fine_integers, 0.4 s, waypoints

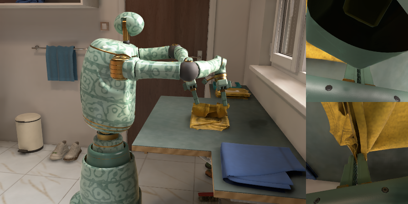R 625 -183 912, 14 -31 -94, 19 94 -29, 5. L 487 -150 912, 27 -32 -91, -21 -94 27, 3. Base. Camera 188 -1564 1289, 5 97 -26, 100 -5 1
62486,-18345,91199,2459,29252,-4554,450,48705,-14963,91213,27958,-2347,4415,268,0,0,0

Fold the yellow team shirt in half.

61785,-21297,88829,2646,29253,-3696,0,48012,-17860,88750,28418,-2519,4636,0,4,5,3
